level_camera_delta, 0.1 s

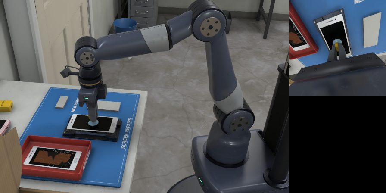R -147 689 875, 2 100 -1, 12 0 99, 9. Base. Camera 751, 1 57 82, 100 -2 0

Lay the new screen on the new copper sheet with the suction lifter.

R501505498500500500491 B500500500
